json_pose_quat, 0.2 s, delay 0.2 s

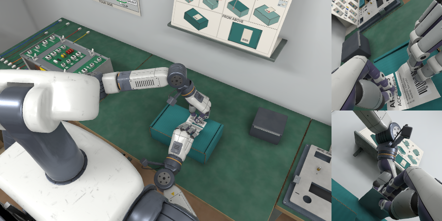R 470 -29 120, 90 6 -43, 42 13 90, 0, tips 16 41 124, 21 52 125, 4 51 126, -12 46 121, -28 49 109. L 549 -30 94, -1 7 -100, -20 98 7, 0, tips 14 -40 124, 21 -47 124, 4 -48 124, -12 -51 121, -27 -53 110. Base. Camera -25 -306 913, 51 39 -77, 55 -83 -5
{"right": {"position": [0.470, -0.029, 0.120], "rotation": [0.385, 0.544, 0.647, 0.371], "gripper": 0.000, "thumb": [0.016, 0.041, 0.124], "index": [0.021, 0.052, 0.125], "middle": [0.004, 0.051, 0.126], "ring": [-0.012, 0.046, 0.121], "little": [-0.028, 0.049, 0.109]}, "left": {"position": [0.549, -0.030, 0.094], "rotation": [0.002, 0.100, -0.994, -0.034], "gripper": 0.000, "thumb": [0.014, -0.040, 0.124], "index": [0.021, -0.047, 0.124], "middle": [0.004, -0.048, 0.124], "ring": [-0.012, -0.051, 0.121], "little": [-0.027, -0.053, 0.110]}, "base": [0.000, 0.000, 0.000]}

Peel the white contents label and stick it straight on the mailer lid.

{"right": {"thumb": [0.016, 0.040, 0.124], "index": [0.021, 0.053, 0.125], "middle": [0.004, 0.052, 0.126], "ring": [-0.013, 0.047, 0.121], "little": [-0.028, 0.050, 0.109]}, "left": {"position": [0.550, -0.030, 0.088], "rotation": [0.003, 0.099, -0.994, -0.034], "thumb": [0.017, -0.057, 0.118], "index": [0.020, -0.042, 0.122], "middle": [0.004, -0.046, 0.123], "little": [-0.027, -0.054, 0.110]}}
